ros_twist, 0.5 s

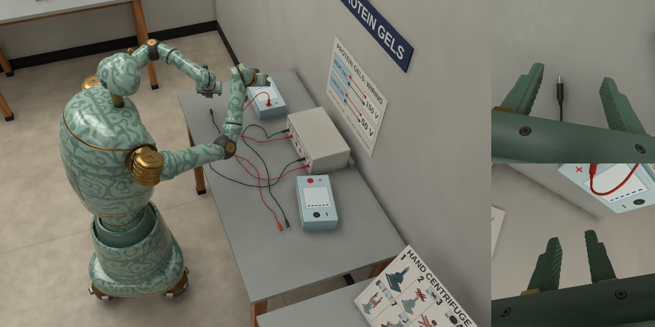R 736 -27 238, 70 21 -68, -54 78 -32, 27. L 584 176 111, 31 45 -83, 82 -57 0, 63. Base. Camera -131 -1267 1495, 34 55 -76, 84 -54 -1

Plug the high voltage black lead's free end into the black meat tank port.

right_twist: {linear: {x: -0.004, y: -0.072, z: 0.097}, angular: {x: -0.03, y: -0.01, z: 0.03}}
right_gripper: {position: 0.027}
left_twist: {linear: {x: -0.033, y: -0.070, z: -0.088}, angular: {x: -0.06, y: 0.04, z: 0.47}}
left_gripper: {position: 0.063}
cmd_vel: {linear: {x: 0.000, y: 0.000}, angular: {z: 0.000}}
